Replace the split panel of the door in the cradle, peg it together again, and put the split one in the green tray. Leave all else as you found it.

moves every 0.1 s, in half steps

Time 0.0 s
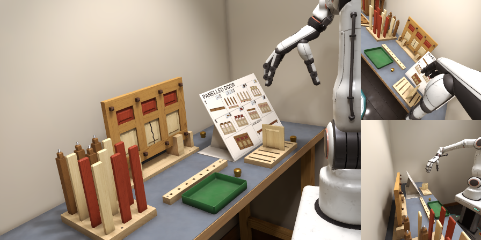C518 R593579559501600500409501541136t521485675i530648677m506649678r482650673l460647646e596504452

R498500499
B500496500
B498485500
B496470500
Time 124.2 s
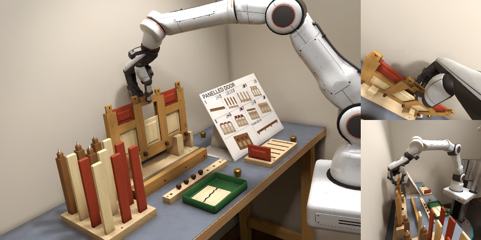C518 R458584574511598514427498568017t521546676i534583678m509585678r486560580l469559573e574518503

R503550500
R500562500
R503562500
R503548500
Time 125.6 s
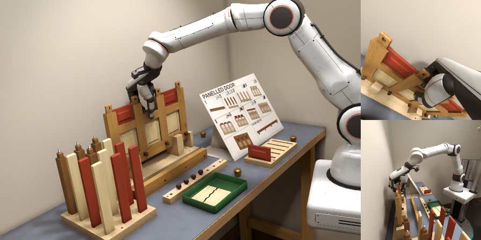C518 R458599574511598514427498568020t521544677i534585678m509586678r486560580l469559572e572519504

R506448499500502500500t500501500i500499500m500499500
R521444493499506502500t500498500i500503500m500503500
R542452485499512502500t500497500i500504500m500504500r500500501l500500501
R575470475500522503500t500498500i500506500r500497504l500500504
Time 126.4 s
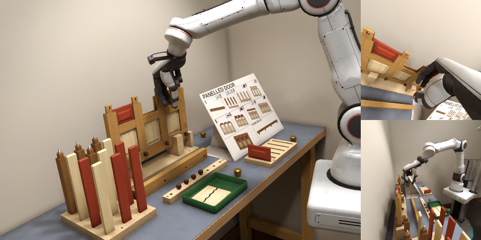C518 R483589566509599511448495586028t521542677i534591678m509591678r486557587l469557579e595508493

R620552492499552502500r500500503l501499505
R623558495499556502500r500500503
R622558496498556503500r500500503l500500502
R622558496498554503500r500500503
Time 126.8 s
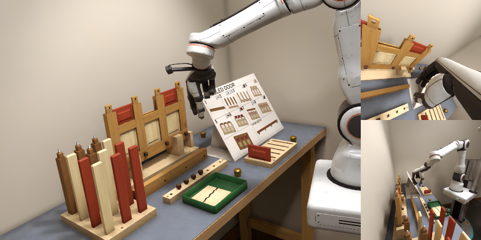C518 R512601564506600505491495599028t521542677i534591678m509591678r486557591l470555584e606505488

R621558495499554502500
R621560495499556502500
R621560495498556503500
R623560495498556503500
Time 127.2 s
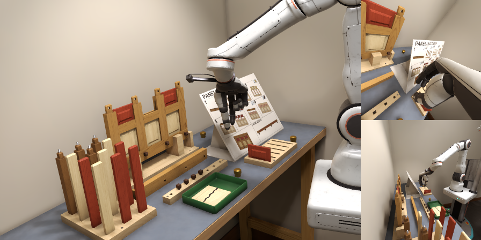C518 R537614562503600502531497595028t521542677i534591678m509591678r486557593l470555585e612504486

R622558493498554503500
R609560494499548502500
R588556495499540502500
R552548498498526499500
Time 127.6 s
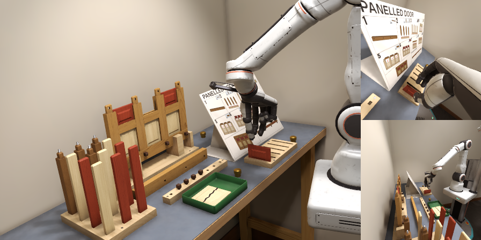C518 R560626561499600500562501578028t521542677i534591678m509591678r486557593l470555585e615504484

R520534500
R504518501
hold
hold
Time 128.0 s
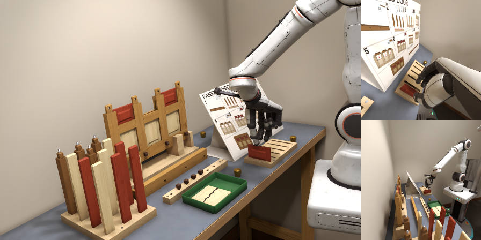C518 R562631561500600500565500576028t521542677i534591678m509591678r486557593l470555585e613504486

R500500500
hold
hold
R500500500
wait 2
R500498500
hold
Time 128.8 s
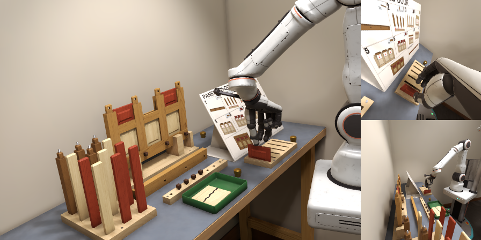C518 R562631561500600500565500576028t521542677i534591678m509591678r486557593l470555585e612504486

hold
R500518500
R500536500
R500538500
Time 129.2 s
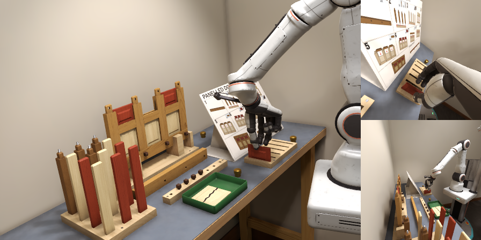C518 R562636561500600500565500576028t521542677i534591678m509591678r486557593l470555585e610504488

R503528500t500503500i500496500m500497500
R503514500t500505500i500493500m500495500
Rt500505500m500495500
R500498500t500505500i500493500m500495500
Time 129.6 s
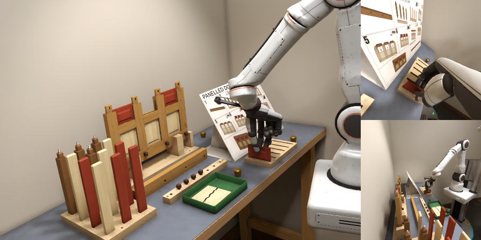C518 R562639561500600500565500576017t521547677i534585679m509586678r486557593l470555585e607505490

Rt500504500i500493500m500495500
Rt500504500i500493499m500495500
R500498500499500502500t500504500i500493499m500495500
Rt500505500i500494500m500495500
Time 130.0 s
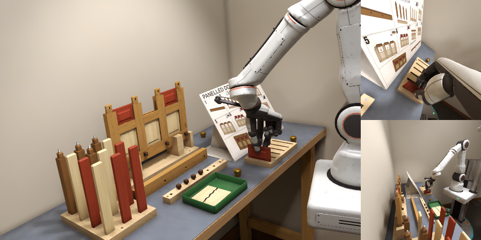C518 R562639561500600499565501576006t521551677i535577678m509579678r486557593l470555585e608505490

Rt500500499i499500500m500495500
Rt500500499m500495499
Rt501509497i498494498m500497498r500500499l500500499
Rt502518495i498491497m500496497r500500496l501500496
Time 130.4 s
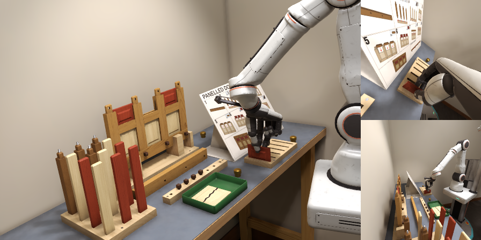C518 R562639561500600499565501576004t521551676i533576678m509577678r486557593l470556584e608505490

Rt502523493i498489496m499494496
R500490500t502521494m499492496r500500496l501501496
R500478500t502519494i498489496r500500496l501501496
R497460500500498500500r500500496
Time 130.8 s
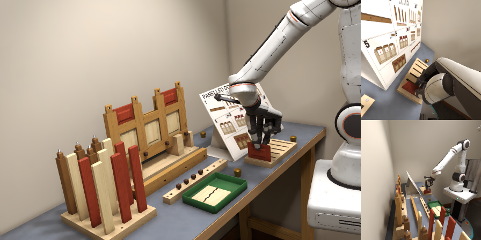C518 R562636561500600499565501576003t521553677i534576678m509577678r486557587l470556579e609505489

R492444501500496500500r500501496l500501497
R472430501500486500500r500501496l500501497
R449422503500474500500
R425418505500464500500i497489496r499501497l500501497
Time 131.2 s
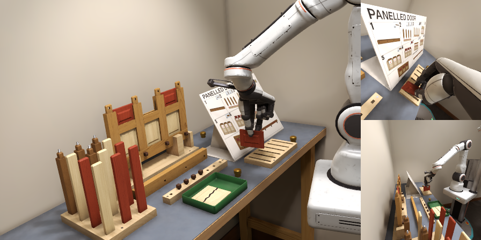C518 R554620561500600500554500584003t521553677i534576678m509577678r487558583l470558575e616504484

R410414508500456500500
R405414507500452500500r499502498l500501498
R404412509499452502500
R404412509500454503500
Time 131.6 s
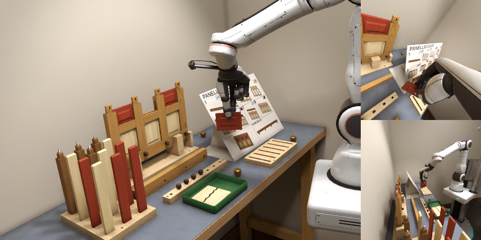C518 R533601563501600499522500598003t521553677i534576679m509577678r486559581l469559573e617504483

R405414507500454503500r500502498l500501499
R404412506500452503500
R403412508500452503500
R401410509499452504500
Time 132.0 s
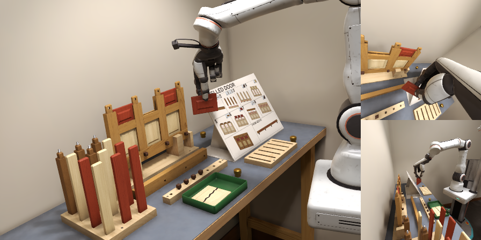C518 R512582565501600500487500599003t521553677i534576679m509577678r486561579l469560572e613504485

R404412509499452504500
R406412510500454503500
R406416510500454503500
R406428513499456504500
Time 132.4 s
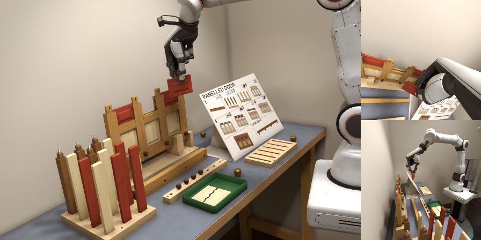C518 R491564567502600500453501588003t521553677i534576679m509577678r486561579l469560572e603506491

R410444518499460504500
R412462522501466506500
R414478526501470506500
R414490532499474504500
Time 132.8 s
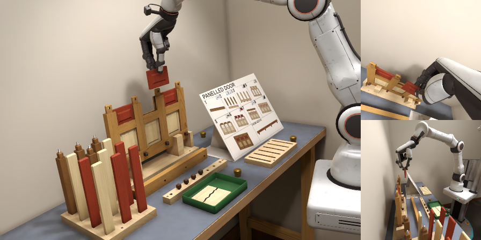C518 R472557572502600500433501574003t521553677i534576679m509577678r486561579l469560572e588511500

R421502533499476504500i497488495
R441512527499482504500
R464516517499490504500
R485514509
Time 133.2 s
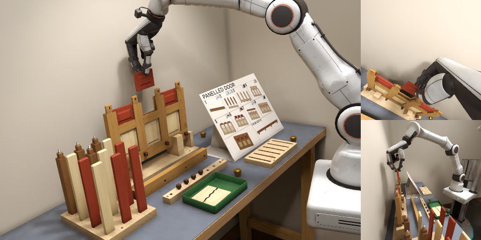C518 R460559576501600499424501566003t521553677i534576678m509577678r486561579l469560572e575519508

R496512505
R502506501500500503500
hold
hold
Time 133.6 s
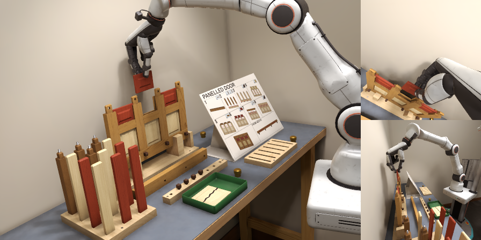C518 R460560577500600499424500565003t521553677i534576678m509577678r486561579l469560572e576519508

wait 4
R506496499
hold
R503498500
hold
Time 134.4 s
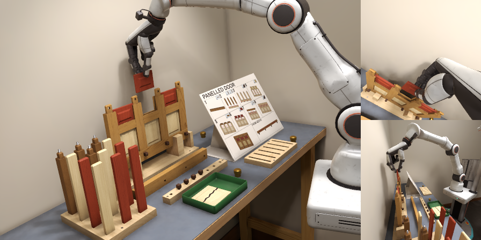C518 R460560577500600500424500566003t521553677i534576678m509577678r486561579l469560572e576518508

hold
R503498500500502500500
R504500501500504500500
R504504501502506501500
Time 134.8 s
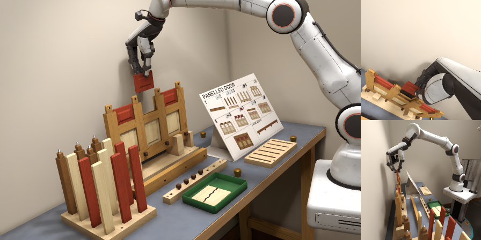C518 R460561577500600499425500567003t521553677i534576678m509577678r486561579l469560572e576518508

R503506502502506501500
R503508500
R503510500
R501510498
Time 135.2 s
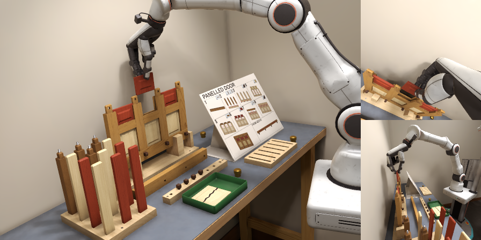C518 R460562577499600500427499569003t521553677i534576678m509577678r486561579l469560572e577518507

R503508500
R503508500
R503508500
R503510500t504518494i497487495
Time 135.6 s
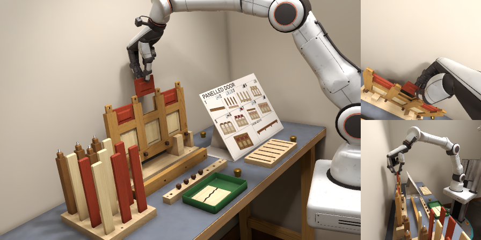C518 R460565577499600500427499569003t521553677i534576678m509577678r486561579l469560572e577517507

R503510500
R503508500
R503508500
R501510498
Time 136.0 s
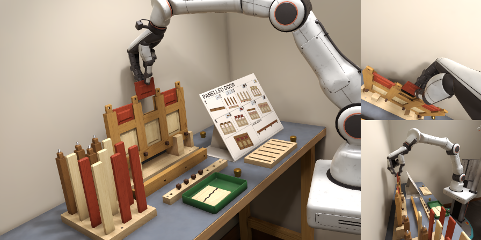C518 R460568577499600500427499569003t521553677i534576678m509577678r486561579l469560572e577517507

R501508498
R503508500
R503508500
R503508500
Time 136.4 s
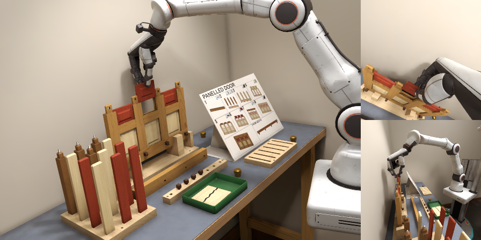C518 R460570577499600500427499569003t521553677i534576678m509577678r486561579l469560572e578517506

R503504500
R503500500
hold
hold
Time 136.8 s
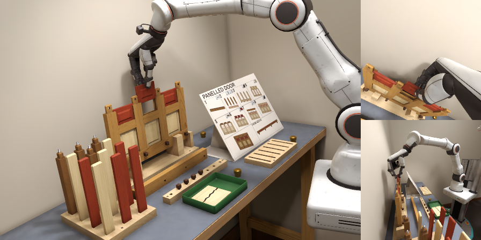C518 R460571577499600500427499569003t521553677i534576678m509577678r486561579l469560572e578517506

R503508500
R503522500
R503540500
R503550500
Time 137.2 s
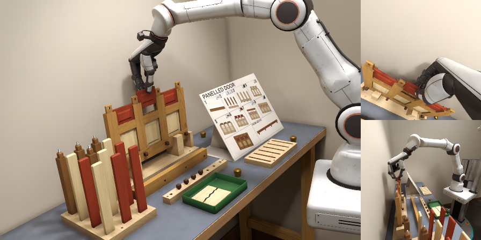C518 R460577577500600500427500568003t521553677i534576678m509577678r486561579l469560572e578517506

R503546500
R501532498
R502520497
R504510498
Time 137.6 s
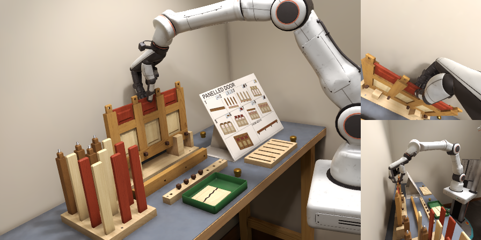C518 R460584577499600500427500569003t521553677i534576678m509577678r486561579l469560572e578517506

R503504500
hold
hold
hold
R503496500t502509497i499493497m500496498
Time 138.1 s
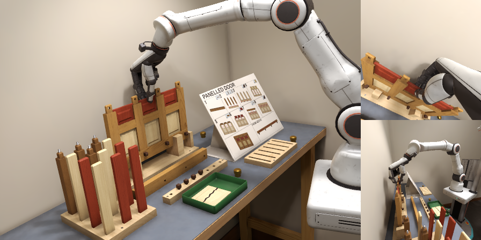C518 R460585577499600500427499569003t521553677i534576678m509577678r486561579l469560572e578517506

Rt499500500i500499500m500499500
R503492500t500499500i500501500m500501500
R503486500t500499500i499502500m500502500
R501468498t500499500i499502500m500503500
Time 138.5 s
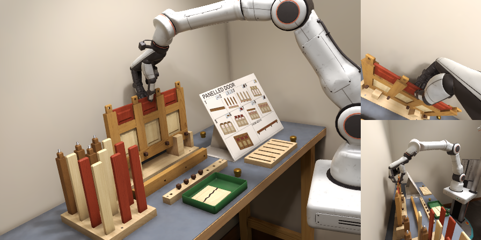C518 R460583577499600500427499569007t521550677i533578678m509579678r486561579l469560572e579516506

R505450496t500501500i500499500m500499500
R518446484t500496500i500506500m500505500r500499501l500499501
R536458467t500491500i500512500m500510500r500498506l501497504
R557478446t500485500i500517500m500516500r500498505l502496506
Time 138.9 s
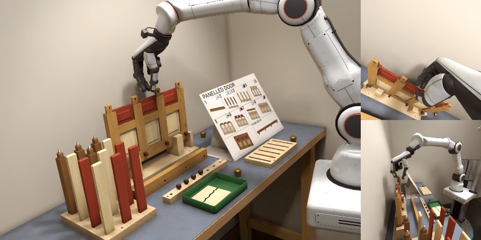C518 R465573572499600500427499569021t521544677i533586679m509587678r486559583l469558575e583514503

R571502431i500514500m500513500r500498509l501499506
R563536435500498497500t501494500r500499506l500499504
R545568449r500500505
R523602464r500500503l500500502
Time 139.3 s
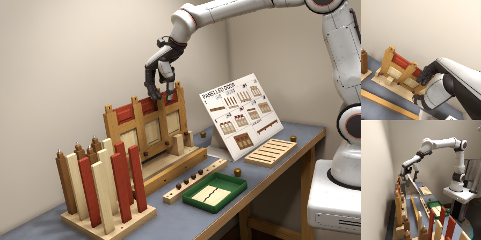C518 R477583559499600501427499568040t521536677i533597678m509597678r486558590l469556580e597507494

R510618475498498499500r500500503l501500502
R506626476498496499500r500500503l501500502
R506624476r500499502l501500502
R506624476500498500500l500500502
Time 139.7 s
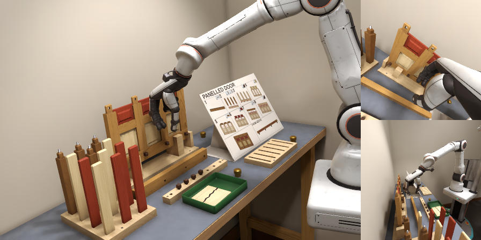C518 R478607555500600500425500567040t522536677i533597678m509597678r486558593l470556582e594508494

R506626476l500500502
R505616481500498500500
R504600485
R502570491
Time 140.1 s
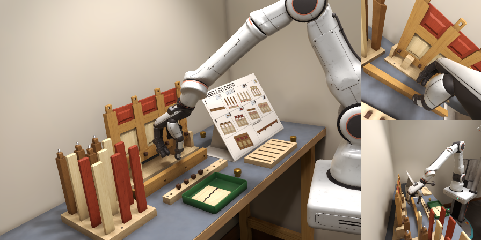C518 R479635550501600500424501565040t522536677i533597678m509597678r486557594l469556584e586511498

R502538497
R503514500
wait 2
R502498501
hold
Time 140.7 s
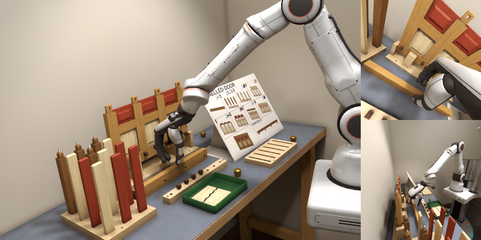C518 R479639550501600500424501565040t522536677i533597678m509597678r486557594l469556584e583512498

R502498501
hold
R502498501
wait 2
R503508500502498501500
R503522500
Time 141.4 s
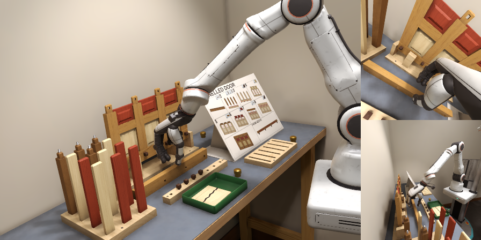C518 R478639550500600500424500565040t522536677i533597678m509597678r486557594l469556584e583513499

R503534500500496500500
R503540500
R503534500
R503522500500500503500t500504500i500496500m500497500
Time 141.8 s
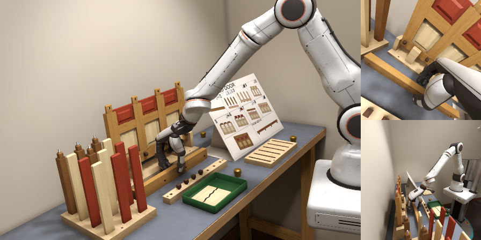C518 R479647550501600500423500563040t522536677i533597678m509597678r486557594l469556584e579515501

Rt500506500i500494500m500494500
Rt500506500i500493500
R500496500t500505500i500493500m500494500
Rt500505500i500493500m500494500
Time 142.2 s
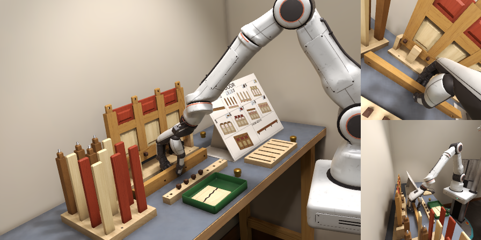C518 R479649550500600500423500563027t522542677i533590679m509591678r486557594l469556584e578515501

Rt499505500i500493500m500494500
Rt499500500i500493500m500494500
Ri500498499m500494499
Rt500504499i500497499m500499499
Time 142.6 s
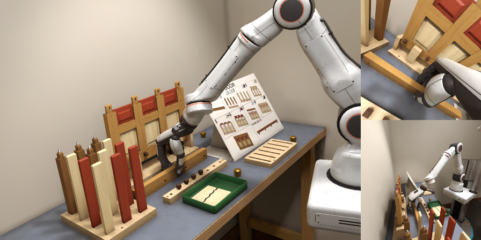C518 R478649550500600500423500563020t521543677i534584679m509585678r486557594l469556584e578515501

Rt501516496i499494498m499497498r500501498l501500499
Rt503527492i498489496m499492496r500500496l501501496
Rt503532489i497484494m499487494r500500496
Rt503530489r500500496l501501496
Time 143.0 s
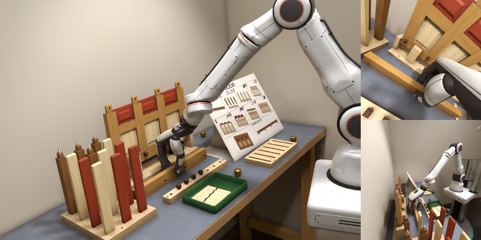C518 R479649550500600500423500563016t521546677i534584678m509584678r486557590l470557581e578515501

R503488500r500500496l501501497
R503476500t503529490r500500496l500501497
R502454501r499501496l500500497
R501434498r499501496l500501497
